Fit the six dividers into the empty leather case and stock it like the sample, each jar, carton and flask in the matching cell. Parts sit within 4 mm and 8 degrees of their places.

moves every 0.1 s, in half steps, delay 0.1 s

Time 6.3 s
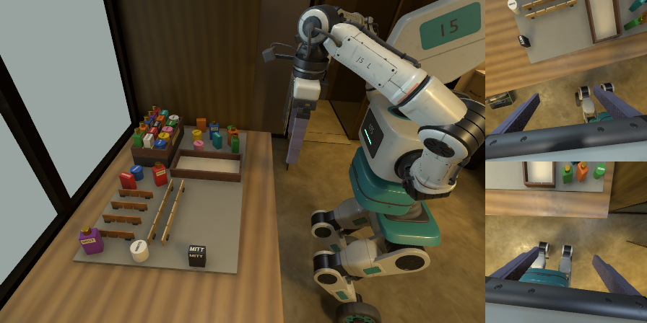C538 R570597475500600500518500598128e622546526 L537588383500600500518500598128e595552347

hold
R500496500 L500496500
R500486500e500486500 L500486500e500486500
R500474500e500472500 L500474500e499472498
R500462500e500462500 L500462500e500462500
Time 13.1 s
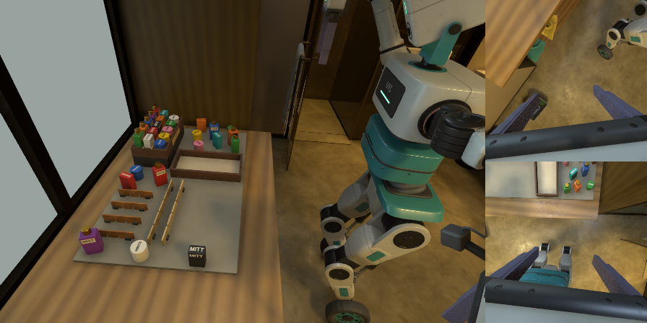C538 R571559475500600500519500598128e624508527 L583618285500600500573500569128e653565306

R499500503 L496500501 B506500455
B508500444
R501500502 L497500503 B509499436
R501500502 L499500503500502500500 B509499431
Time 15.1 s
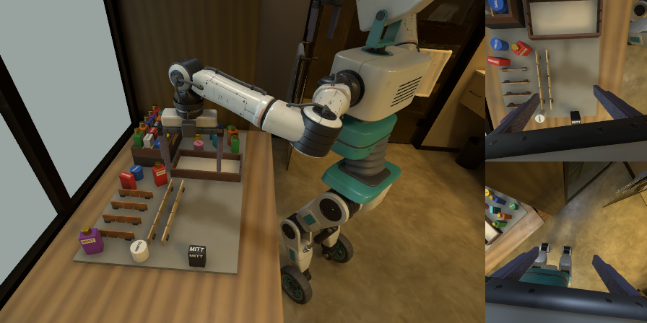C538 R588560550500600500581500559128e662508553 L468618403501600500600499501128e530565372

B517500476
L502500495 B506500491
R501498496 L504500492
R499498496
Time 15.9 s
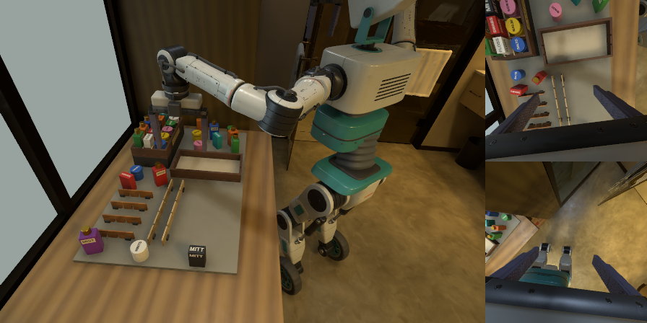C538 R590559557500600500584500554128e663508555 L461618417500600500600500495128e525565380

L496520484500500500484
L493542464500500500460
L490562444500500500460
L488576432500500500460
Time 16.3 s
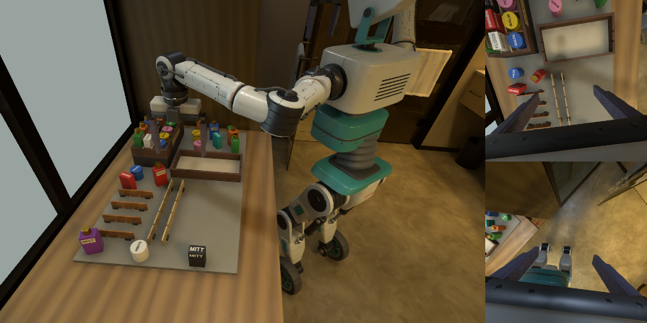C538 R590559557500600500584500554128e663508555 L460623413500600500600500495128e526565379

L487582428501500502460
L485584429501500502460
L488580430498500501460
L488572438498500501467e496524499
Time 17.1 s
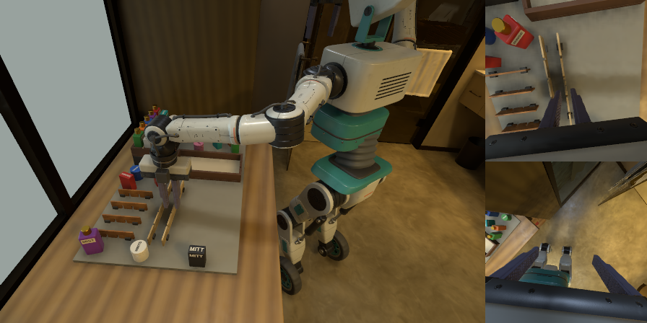C538 R590559557500600500584500554128e663507555 L456653388500600500600500495022e528571377

hold
hold
L501518502
L501536502
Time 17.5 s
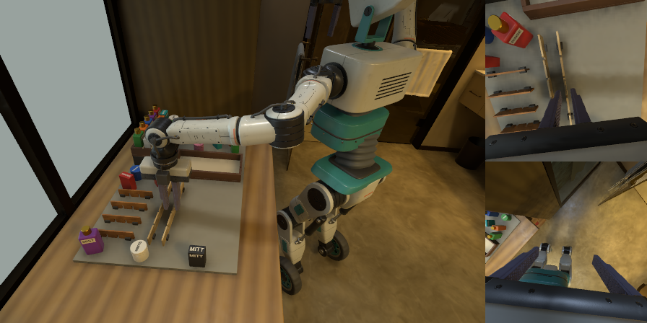C538 R590559557500600500584500554128e663507555 L455654388500600500600500495022e528572377

L501536502501502502500
L500528500
L501516497
L500504500
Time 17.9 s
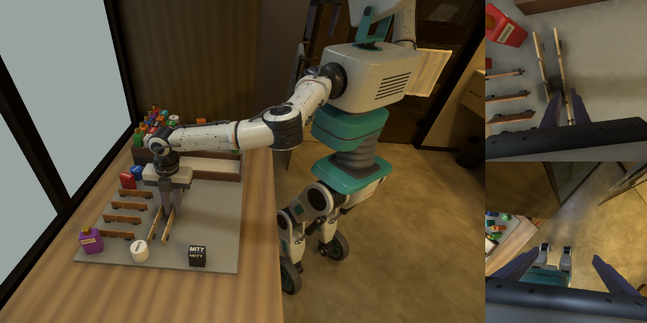C538 R590559557500600500584500554128e663507555 L456662388499600500600501494022e527573378

hold
L500500500500498500478
L500500500
hold
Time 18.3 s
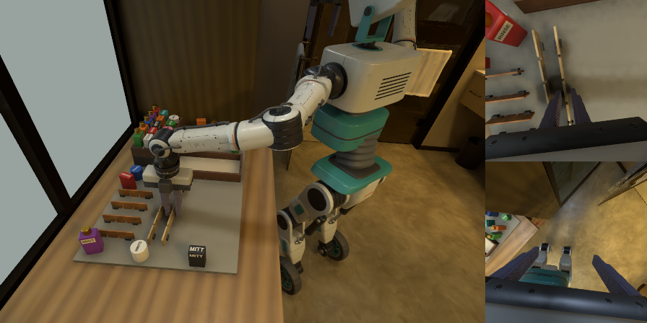C538 R590559557500600500584500554128e663507555 L456662388499600500600501495022e528573378

hold
hold
hold
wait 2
L502472506500496500500
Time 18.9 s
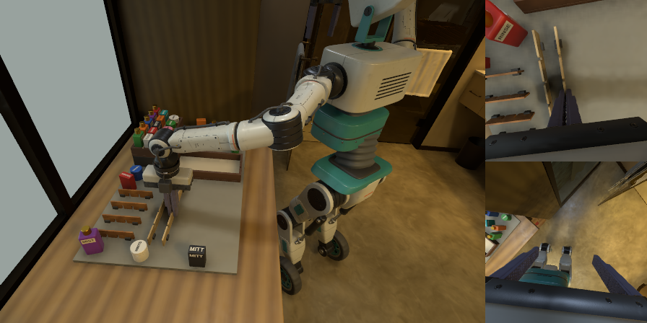C538 R590559557500600500584500554128e663507555 L456662388499600500600501494003e528573378

L506446517501488497500
L521434546501468497500
L530436576502448499500
L534446590502436499500e517486494
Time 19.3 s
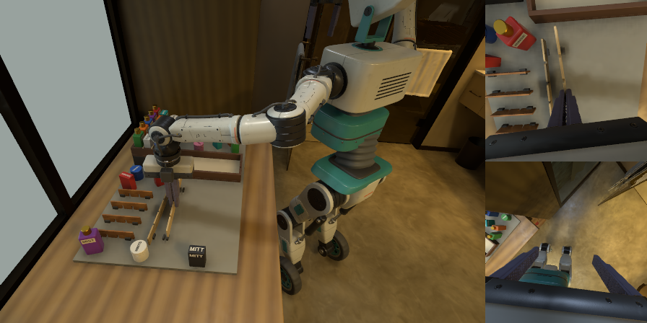C538 R590559557500600500584500554128e663507555 L458652393500600501600500507003e530570377

Re500500500 L536456593504434501500e509496497
L538462595504434501500e502496499
L536466595504432501500e494494502
L536470595504432499500
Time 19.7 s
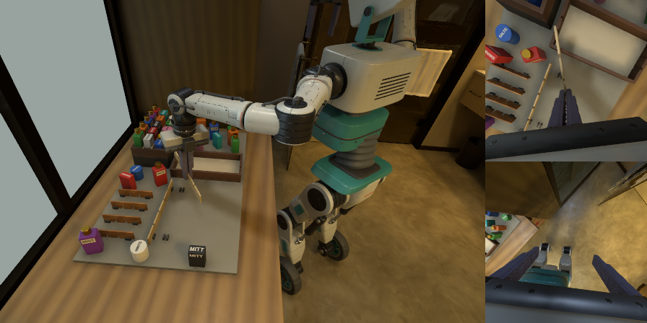C538 R590559557500600500584500554128e663507555 L467641416498600502581501558003e532567376

L534472594504434501500
L536486593503432501500
L535504592503432501500
L534532588503438501500e456506524
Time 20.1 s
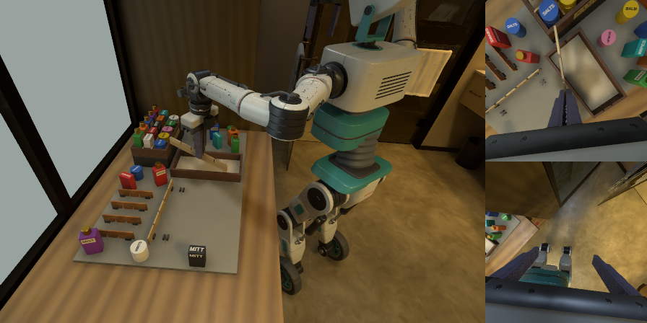C538 R590559557500600500584500554128e663507555 L473636434495600501548501588003e528566378

L530554576503444501500e454508527
L520554550502462499500e464504524
L509540524502480499500e479504514
L503520509
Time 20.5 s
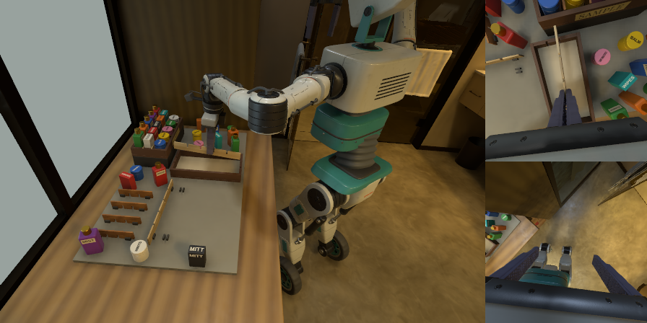C538 R590559557500600500584500554128e663508555 L480646450494600500510501599003e518567384

L501506502
hold
hold
hold
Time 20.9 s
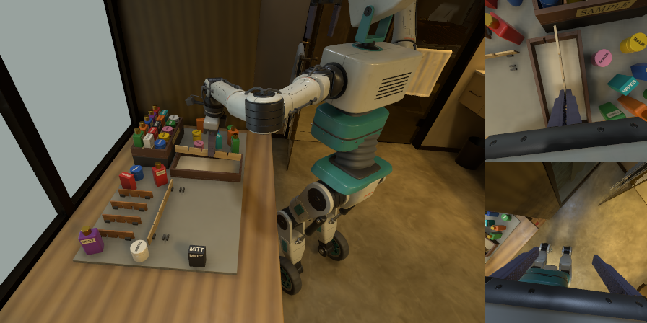C538 R590559557500600500584500554128e663507555 L480648451494600500507500600003e517568385

hold
L498506501
L498512501501498502500
L498512501
L500508500
L501506502
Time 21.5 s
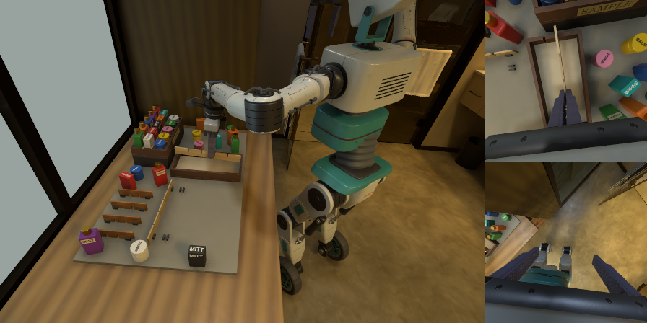C538 R590559557500600500584500554128e663507555 L480650451494600501506500600003e517567385

L501506502
L501506502501498502500
L501508502501496502500
L500510500
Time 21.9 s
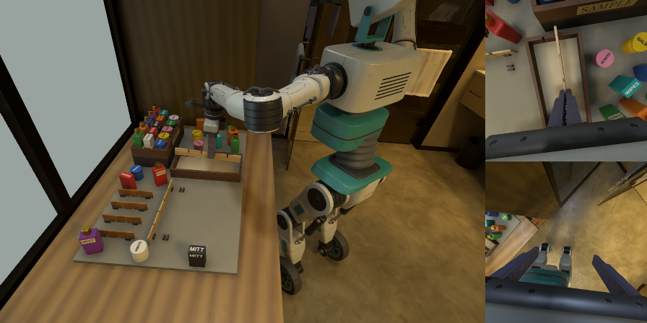C538 R590559557500600500584500554128e663507555 L480651452494600501506500600003e516567385

L503512501500502500500
L503512501
L502510499
L501508497500498500500
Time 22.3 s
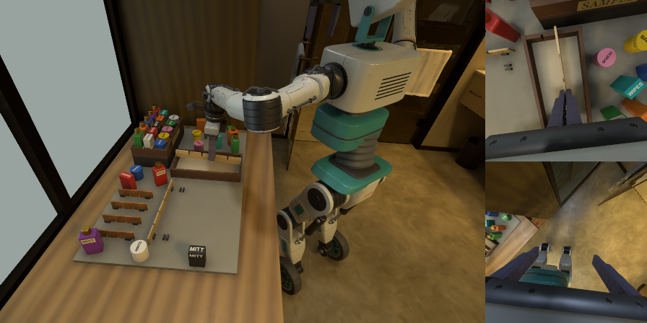C538 R590559557500600500584500554128e663508555 L480654452494600501506500600003e516567385

L501506496
L501506496500498500500
L499506498499496498500
L499510498499498496500
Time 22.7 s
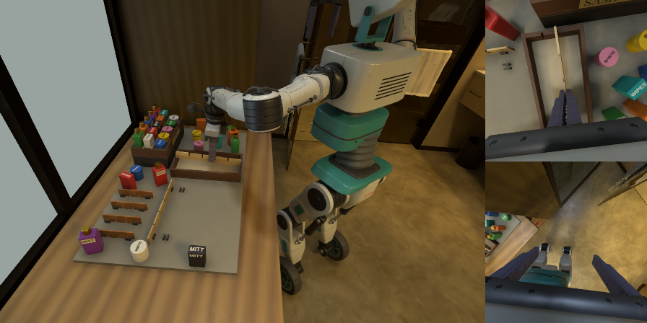C538 R590559557500600500584500554128e663507555 L481655451493600501505499600003e516567385

L500516500498500494500
L498520501500500494500
L498520501499500492500
L498512501500500494500
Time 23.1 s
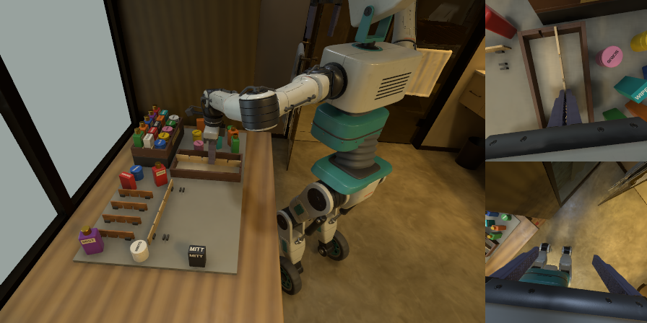C538 R590559557500600500584500554128e663507555 L480659451498600500505500600003e513568388

hold
hold
L498500501501500502510
hold
hold
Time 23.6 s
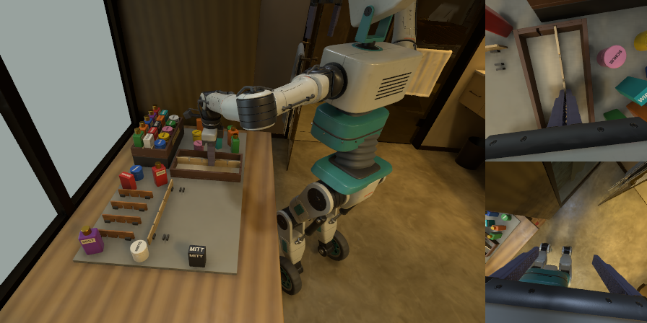C538 R590559557500600500584500554128e663507555 L480660451500600500505500600003e513568388

hold
hold
hold
L501470497
L497442492500504500500
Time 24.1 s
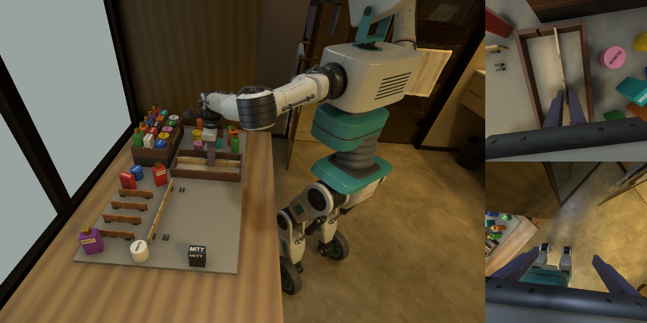C538 R590559557500600500584500554128e663508555 L480659451499600500505500600013e514567387

L483440470500524500500e527500480
L468454439499544498503e537502472
L456476418499558498500
L448498408500566500504
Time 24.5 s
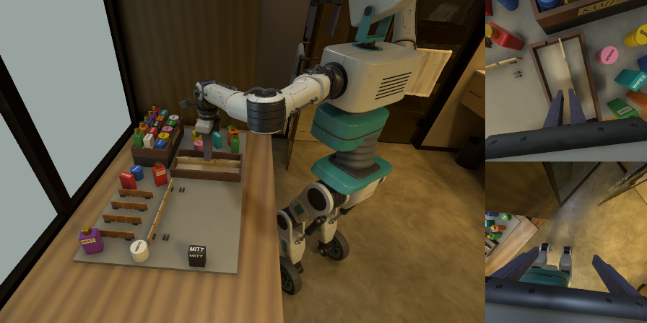C538 R590559557500600500584500554128e663507555 L476648444500600500523500597013e519567383

L447508404498570501500
L447508404498572501500e517504489
L447508404498570501500
L447508406499570503503
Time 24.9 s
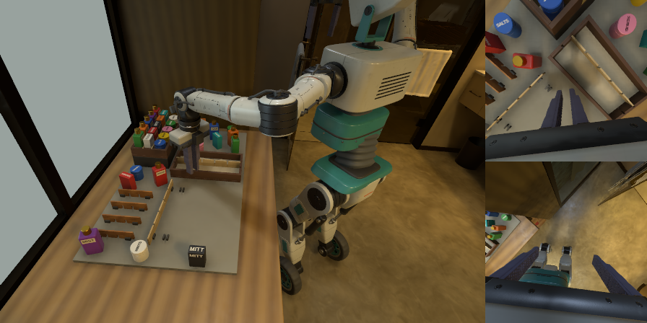C538 R590559557500600500584500554128e663507555 L465648424500600501568499573017e524567380

L447508406499570503500
L447508406498570501500
L448508408498570501500
L452510415498564501500
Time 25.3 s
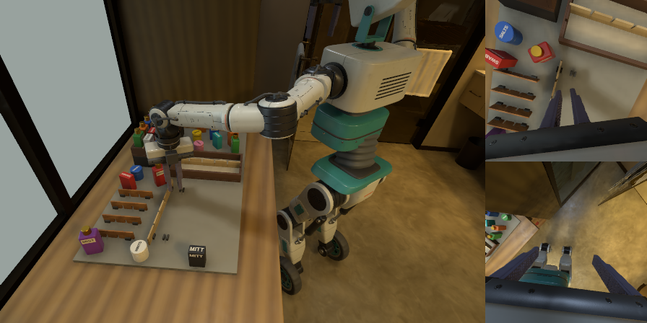C538 R590559557500600500584500554128e663507555 L453650403500600501596499530020e523568380

L466514440499544503500
L481518471499524503500
L492514490
L497506497498504501500
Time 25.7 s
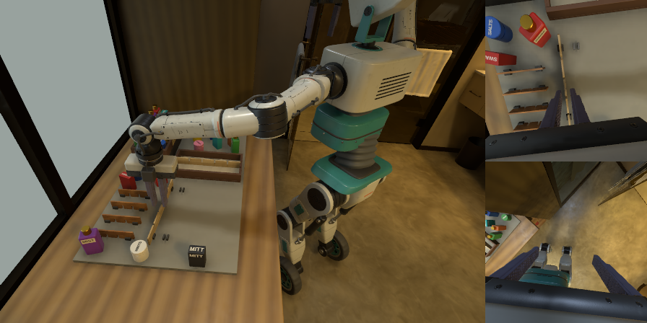C538 R590559557500600500584500554128e663507555 L445654389500600501600500495020e518570383

hold
hold
L503518501e501512497
L503536501
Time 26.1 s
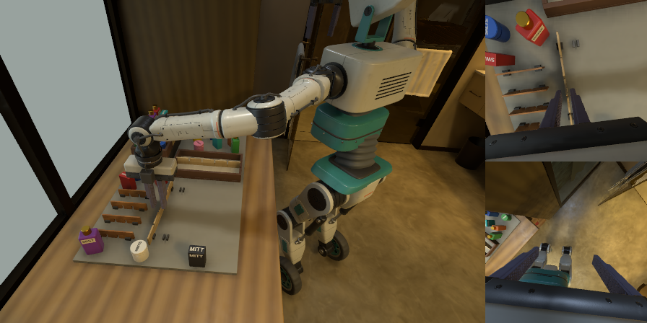C538 R590559557500600500584500554128e663507555 L445654389500600500600500494020e518571383

L503538501
L500528500499500503500
L498514501
L500504500
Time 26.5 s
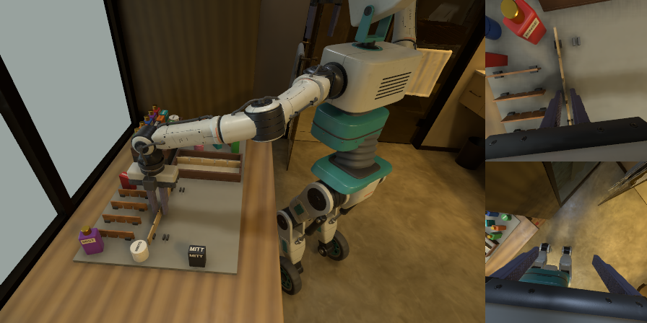C538 R590559557500600500584500554128e663507555 L446662389499600500600501494020e518572384

hold
L500500500500500500480
hold
hold
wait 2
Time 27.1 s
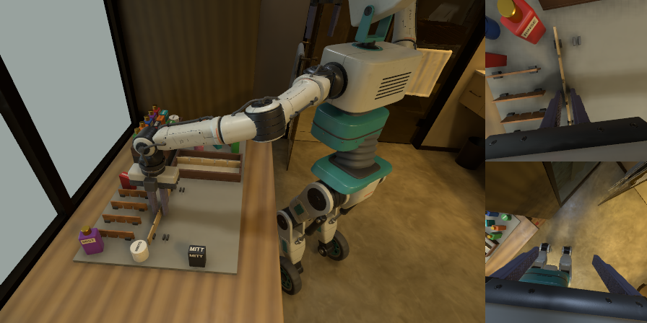C538 R590559557500600500584500554128e663507555 L446662389499600499600501494015e518572384

hold
hold
hold
L502472506502504499500
L508444516501512497500
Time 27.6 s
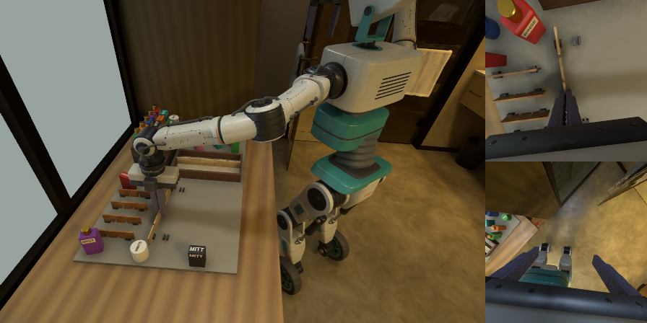C538 R590559557500600500584500554128e663507555 L446659389499600500600501493003e519572383

L524434542501534497500
L535436568502554499500
L541444579502564499500
L542452581503566497500
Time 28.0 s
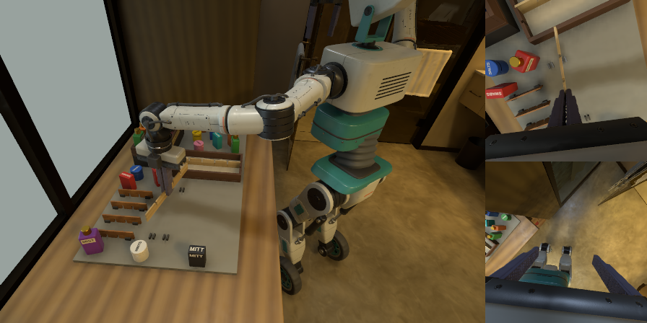C538 R590559557500600500584500554128e663507555 L452645402499600501591501458003e524568380

L542458583503566497500
L542462583503566497500e500502500
L542464583503568497500
L542466583503568497500
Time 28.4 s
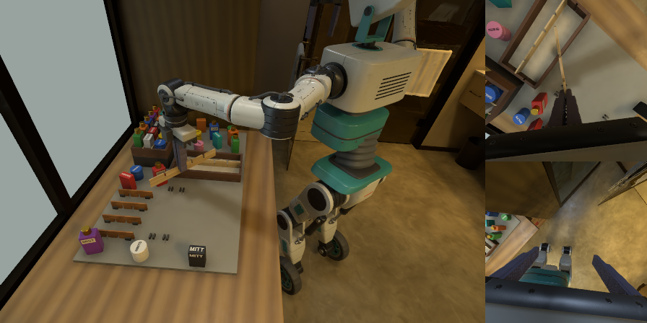C538 R590559557500600500584500554128e663508555 L462636420502600502558500419003e524567380

L542484583501566497500
L542508581501564497500
L539542573501560496500
L534566564501552496500
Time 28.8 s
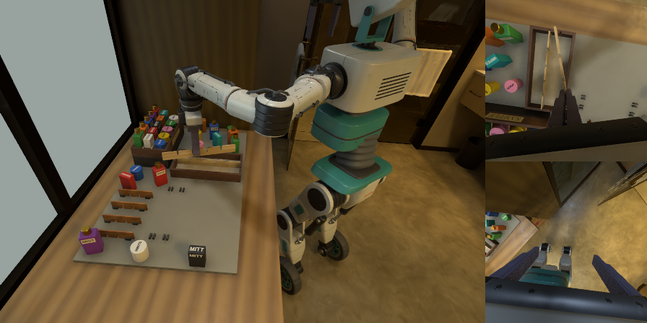C538 R590559557500600500584500554128e663507555 L471638438504600500513499401003e519567383

L522562543501534497500e478510514
L510542522502518499500
L503520508
hold
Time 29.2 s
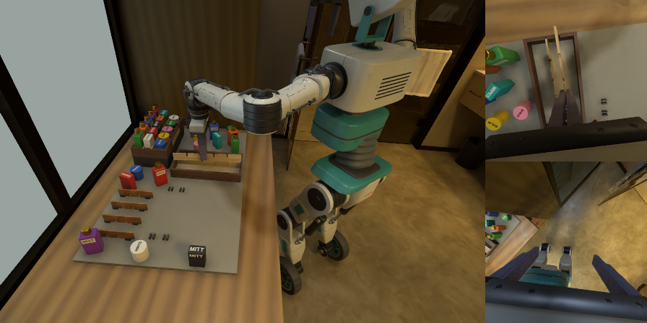C538 R590559557500600500584500554128e663507555 L474648444506600499495500400003e516568385

L500500500
hold
L500502500
L499506498503500501500
L501512497
L501512497
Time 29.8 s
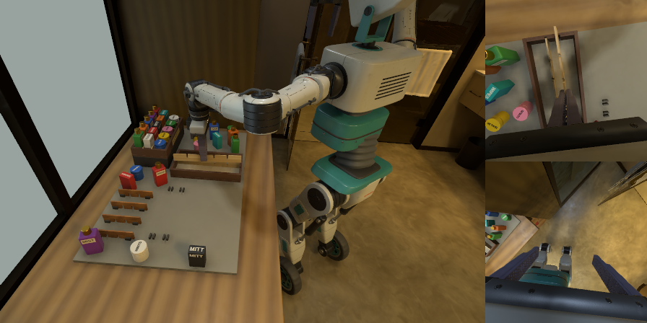C538 R590559557500600500584500554128e663507555 L474649444505600501495501400003e516568385

L500508500
L500506500
L501506502500502500500
L501504502
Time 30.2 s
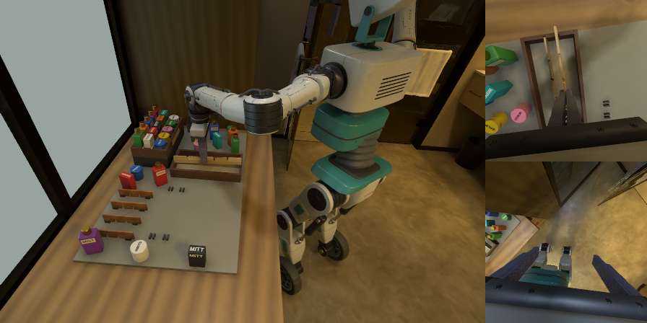C538 R590559557500600500584500554128e663507555 L474651444505600501495501400003e516568385

L499506503499502498500
L498510501
L497512499500500500500
L497512499
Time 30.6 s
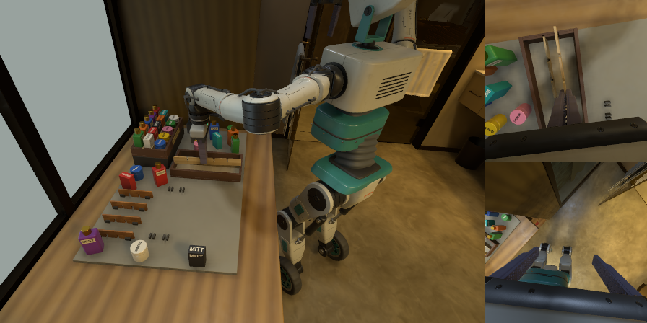C538 R590559557500600500584500554128e663507555 L474653444505600500494501400003e515568386

L497510499
L497508499
L499506498
L501504497500502500500
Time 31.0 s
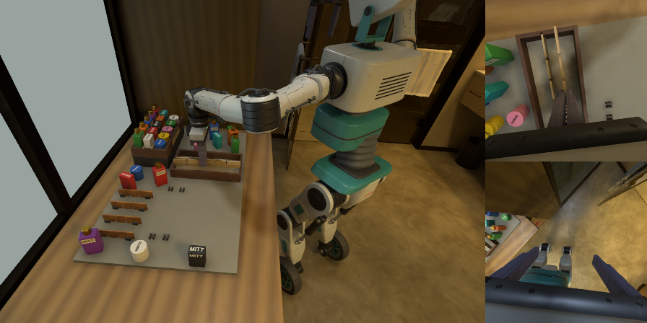C538 R590559557500600500584500554128e663507555 L474655444505600500494501400003e515568386

L501506496
L501510497501502502500
L500514500499500504500
L500520500501500508500
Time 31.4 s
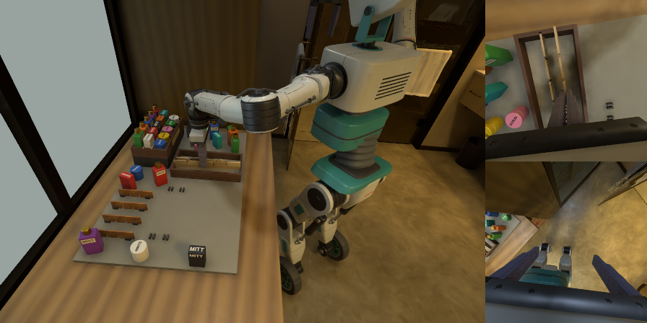C538 R590559557500600500584500554128e663507555 L474656443505600501494501400003e515568386

L502522499501500508500
L502512499500500506500
hold
L500502500
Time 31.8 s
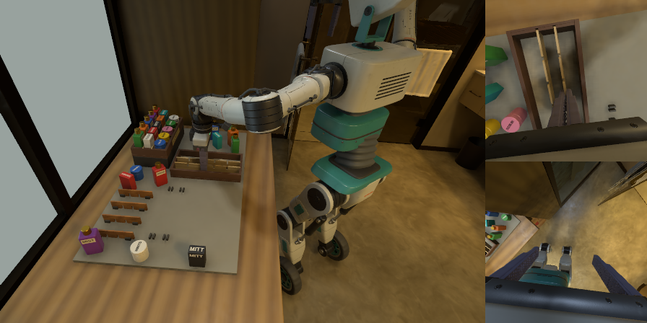C538 R590559557500600500584500554128e663507555 L474660443500600501494501400003e516568385

hold
L500502500500500500510
hold
hold
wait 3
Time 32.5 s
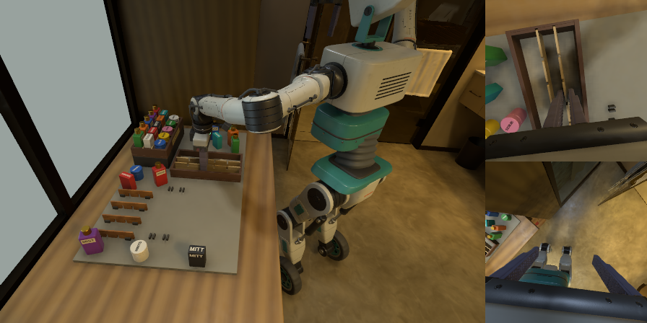C538 R590559557500600500584500554128e663507555 L474660443500600501494501400013e516568385

hold
hold
hold
hold
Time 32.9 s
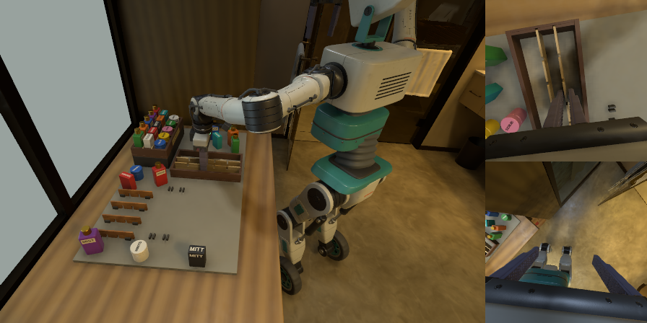C538 R590559557500600500584500554128e663507555 L474660443500600501494501400013e516568385

hold
L497472499
L491442493499500503500e517504488
L466434470498500505500
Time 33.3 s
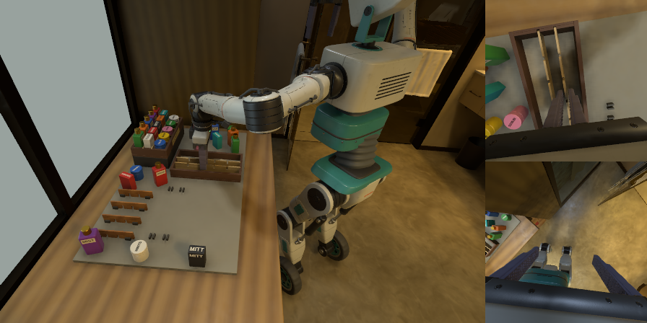C538 R590559557500600500584500554128e663507555 L473656443499600501494501400013e517567385

L436438446498500507504
L419448434501500508500
L410458428500500511506
L407464425500500513500e498506501
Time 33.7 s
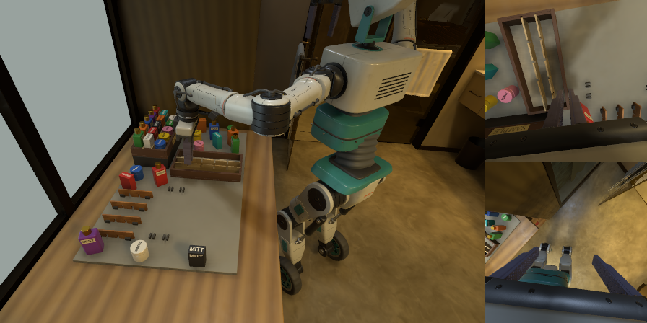C538 R590559557500600500584500554128e663508555 L456642429492600501494500400019e520567382

L405468426500500513500e491510505
L406484428500498513500e486508509
L411506430498500513503
L426546442498500511500
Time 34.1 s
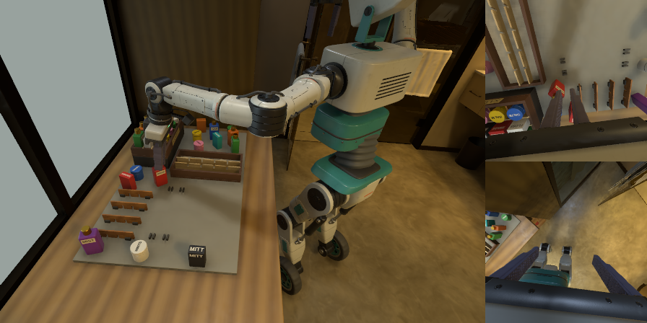C538 R590559557500600500584500554128e663507555 L436638413484599502494501400022e517569384

L447576458499500509500
L468572475
L485550488
L495526498
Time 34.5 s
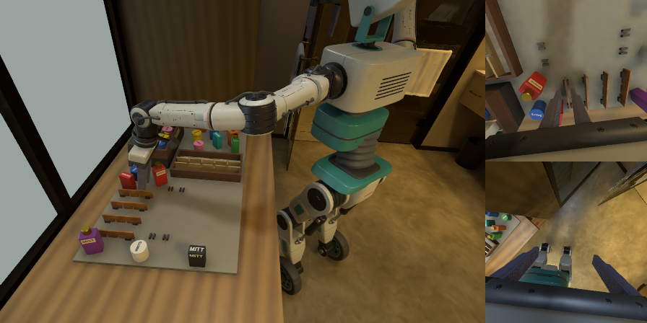C538 R590559557500600500584500554128e663507555 L428652407481598502494501400022e513571388

hold
hold
hold
L490500501500500506500
L479500501500500511500
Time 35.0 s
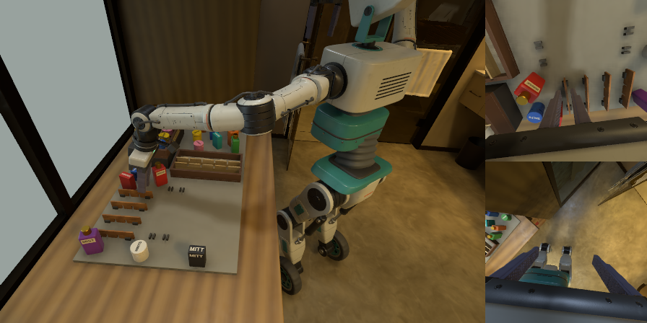C538 R590559557500600500584500554128e663507555 L428653407480598501494500400022e513571388

L483500500
L494500500501500502500
hold
hold
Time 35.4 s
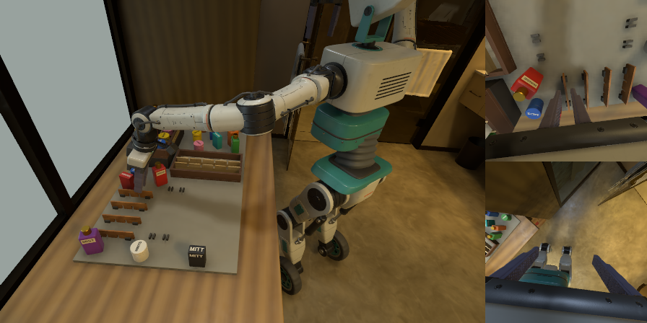C538 R590559557500600500584500554128e663507555 L425653407475597502494500400022e513571388

hold
L500516500
L500532500
L500532500
L500524500
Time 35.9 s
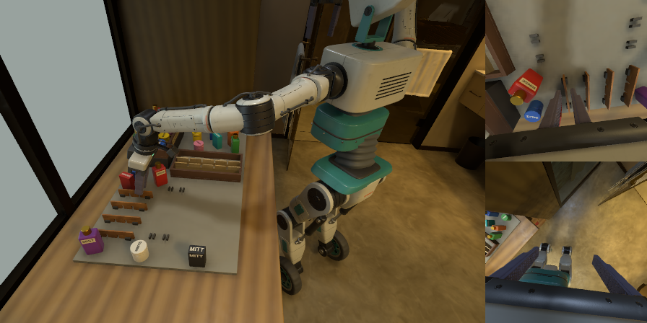C538 R590559557500600500584500554128e663507555 L425658407475597502494500400022e512571389

L500514500
hold
hold
L500498500500500500478
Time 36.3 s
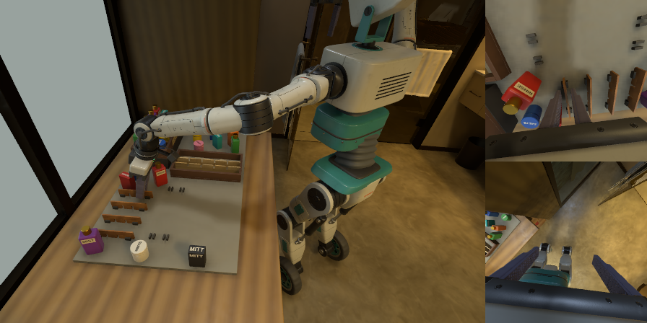C538 R590559557500600500584500554128e663507555 L425660407475597502494500400022e511572389

hold
hold
hold
hold
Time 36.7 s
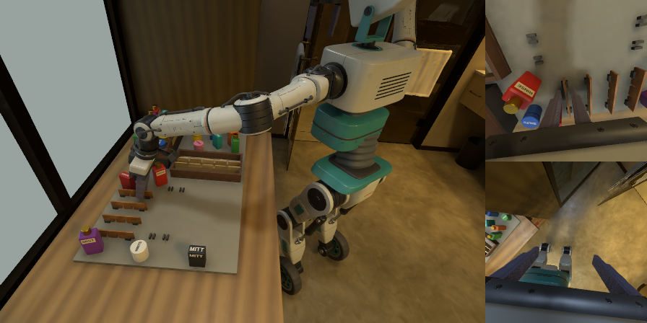C538 R590559557500600500584500554128e663507555 L425660407475597502494500400006e511571389

hold
hold
hold
L500474500
L500446500
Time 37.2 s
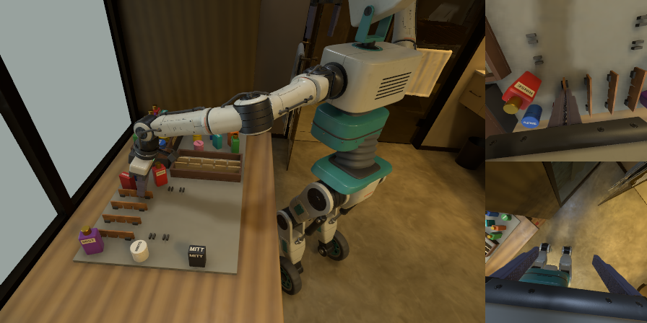C538 R590559557500600500584500554128e663507555 L425658407475597502494500400003e512571389

L502422499500498500500e518500485
L506408506500496500500e519498487
L532420523500480500500
L560444542498462501500
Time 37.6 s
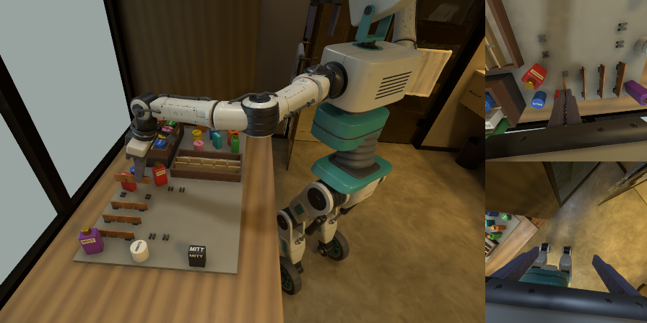C538 R590559557500600500584500554128e663507555 L428640409475597500501500400003e516570385

L579468554499448503500
L590488561501442502500
L593502564500440500500e509494495
L594510566500440500500e493502505
